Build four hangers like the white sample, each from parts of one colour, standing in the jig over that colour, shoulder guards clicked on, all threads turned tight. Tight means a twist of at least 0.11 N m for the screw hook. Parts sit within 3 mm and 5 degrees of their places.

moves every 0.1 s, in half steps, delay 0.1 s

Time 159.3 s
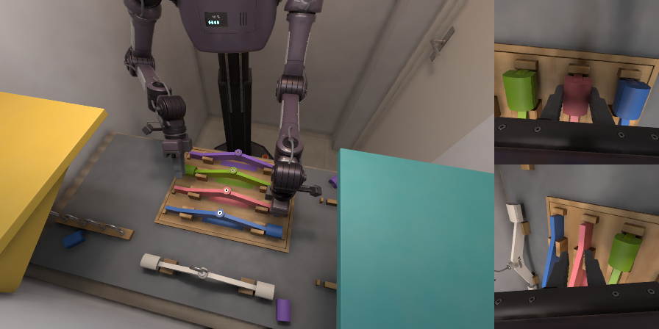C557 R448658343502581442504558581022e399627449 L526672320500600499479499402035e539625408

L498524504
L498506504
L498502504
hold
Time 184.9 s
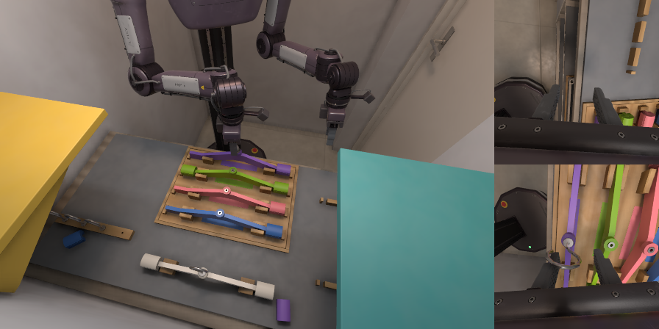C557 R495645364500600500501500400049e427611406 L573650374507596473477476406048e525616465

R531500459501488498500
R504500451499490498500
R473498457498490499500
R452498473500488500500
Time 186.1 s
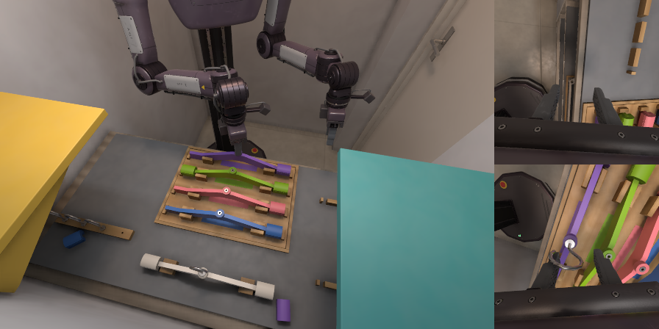C557 R495645364500600500526500403048e425612409 L573650374507596473477476406048e525616465

hold
hold
hold
hold
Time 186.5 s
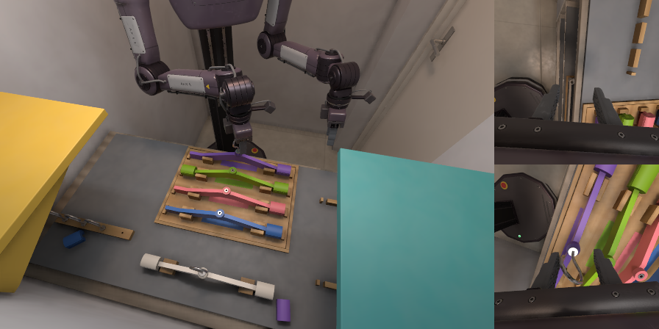C557 R496645364500600500526500404049e426612409 L573650374507596473477476406048e525616465

R497500503 L497498503
hold
hold
hold
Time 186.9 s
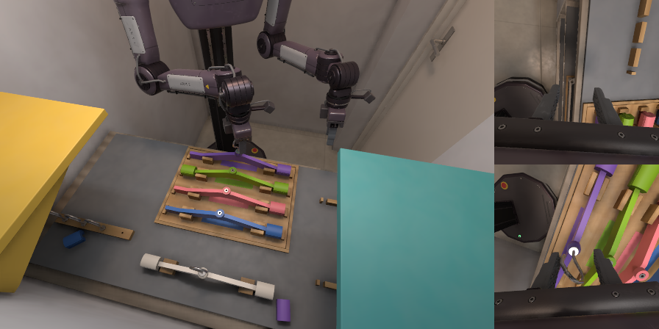C557 R496646365500600500526500403049e426612409 L573650374507596473477476406048e525616465

R521498492500494500500 L498498501
R542498477500490500500
R532500461
R508500452
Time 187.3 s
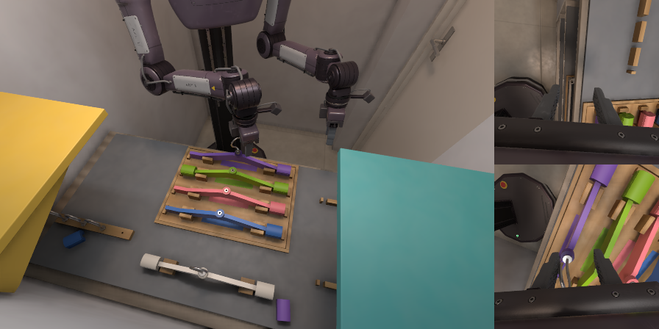C557 R502646360500600500530500405049e434611408 L573650374507596473477476406048e525616465

R477498456
R453498468
R442500493
R443498517
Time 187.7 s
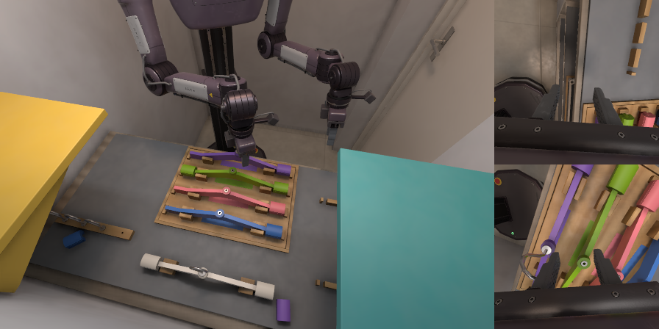C557 R496646352500600500530500405048e433611407 L573650374507596474477476406048e525616465

R464500539
R489500553
R518500551
R541500539
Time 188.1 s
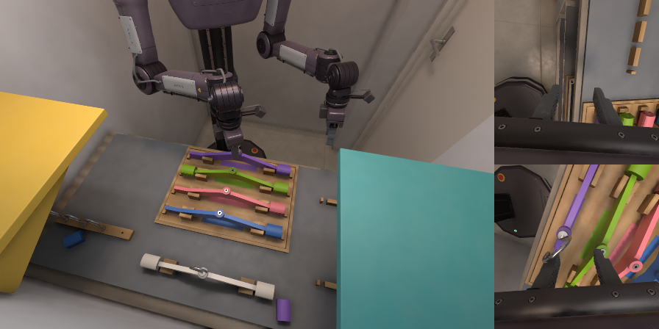C557 R491646361500600500530500405048e424613411 L572650374507596473477476406048e524616465

R554500514
R553500488
R535498464
R512498451
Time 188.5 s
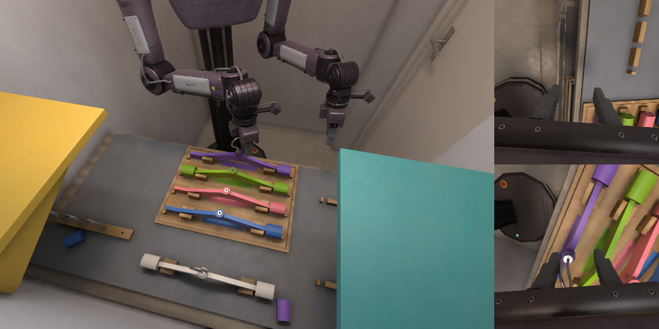C557 R502646360500600500530500405049e433611408 L573650374507596473477476406048e525616465

R480498453
R456498464
R443500488
R442500512 L495498503
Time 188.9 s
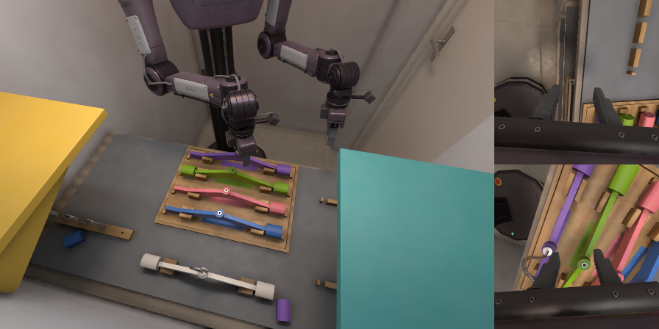C557 R497646352500600500530500405049e434611407 L573650374507596473477476406048e525616465

R460500536
R483498551
R512500551
R536500540
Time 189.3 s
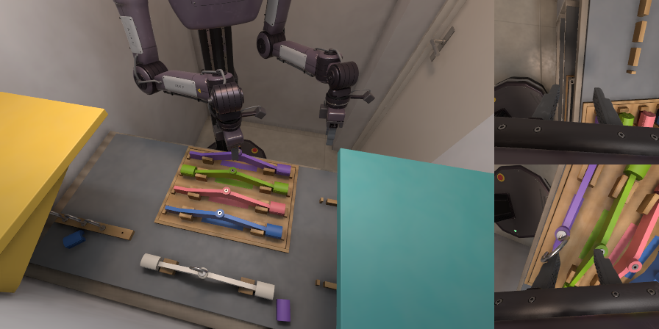C557 R491646360500600500530500405048e424613411 L572650374507596473477476406048e524616465

R549500516
R549500497
R516508503
R478518517500500500468
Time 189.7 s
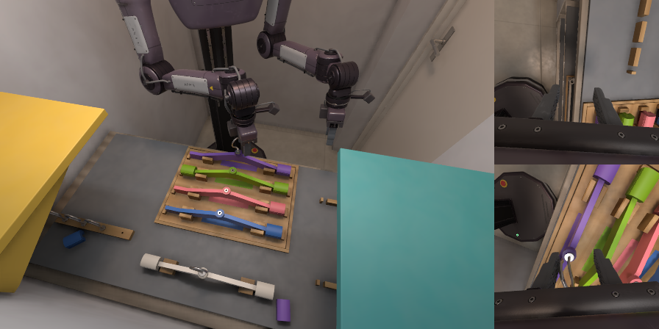C557 R500647363500600500530500405049e430612410 L573650374507596474477476406048e525616465

R463522518
R468518511498500499460
R482510503500500500460
R496502501500500500462
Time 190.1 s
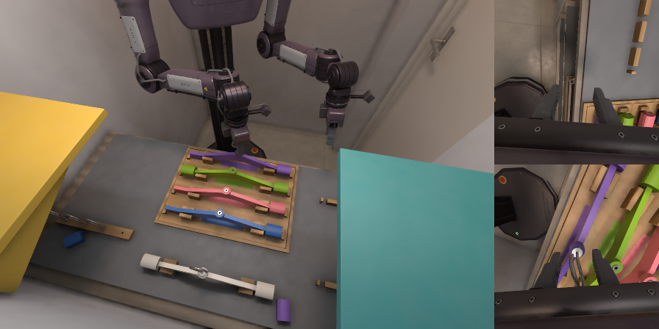C557 R494651366500600500530500405037e425614414 L572650375507596473477476406048e524616465

hold
R499500502500500500500
hold
R497498503500504500500
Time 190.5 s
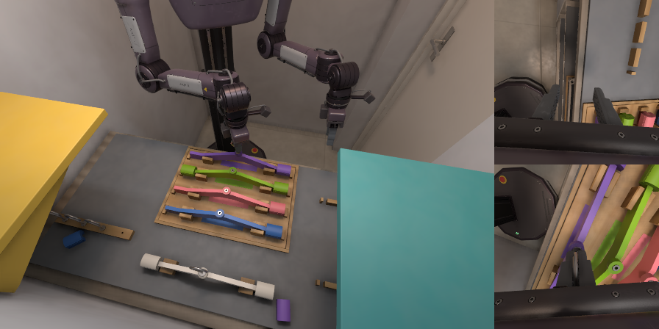C557 R494651366500600500530500405005e425614414 L573650374507596473477476406048e525616465

R497498503500520500500
R498498501500540500500
R499498502500548500500
R499498502500550500500
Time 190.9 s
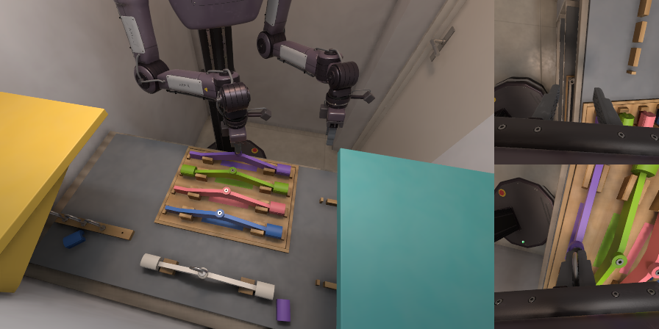C557 R494651366500600500510500401005e424613413 L573650374507596473477476406048e525616465

R498498501500550500500
R498498501500548500500
R499498504500540500500
R499498504500530500500
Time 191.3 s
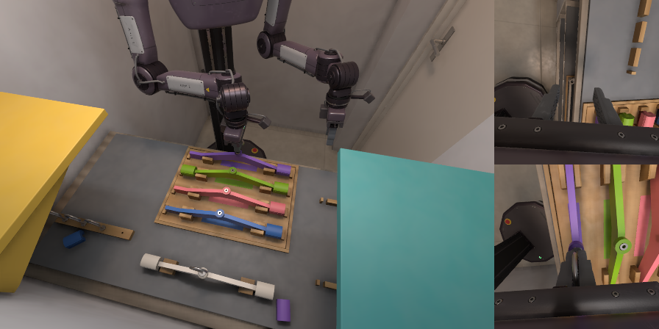C557 R494651366500600500474500403005e424613410 L573650374507596473477476406048e525616465

R498498501500518500500
R498498501502506499497
R499498504502502499505
R499498504500502500500
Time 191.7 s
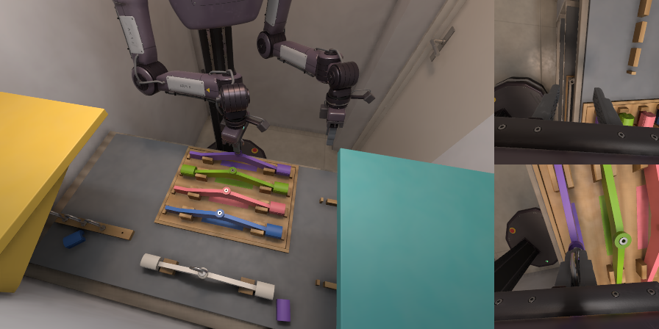C557 R494651366500600500465500406007e424612409 L573650374507596474477476406048e525616465

hold
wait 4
R499498504500504500517
hold
hold
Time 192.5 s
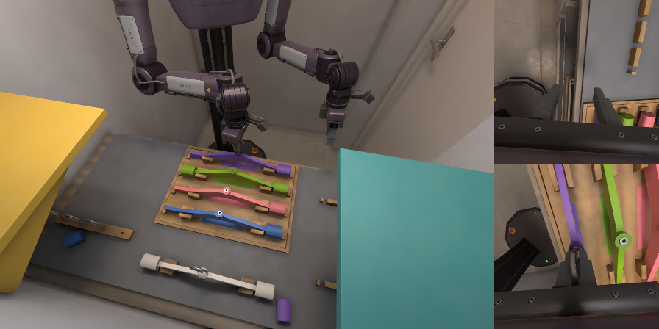C557 R494651366500600500465499406007e424612409 L573650374507596474477476406048e525616465

hold
hold
hold
R498496499
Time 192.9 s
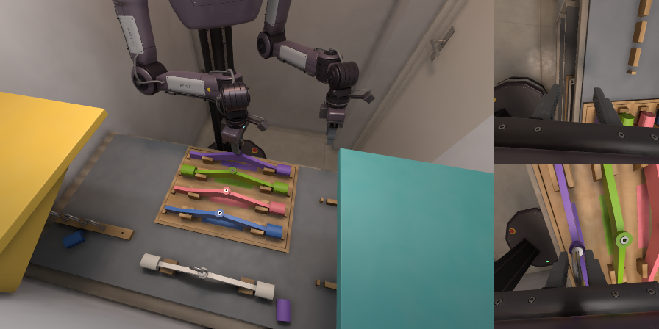C557 R494651366500600500464500407024e424612409 L573650374507596473477476406048e525616465

R498486501
R496476501
R489480503499500498500
R477492506497500497500e478506517
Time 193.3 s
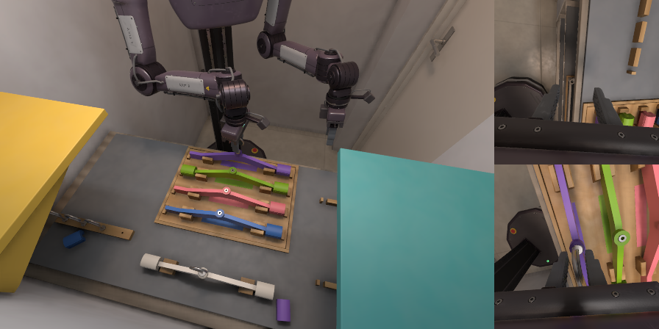C557 R494648366500600500464500407024e423612407 L573650374507596474477476406048e525616465

R460514507491500495500
R443536509487502494500
R425552507488502492500
R412560501488500492500
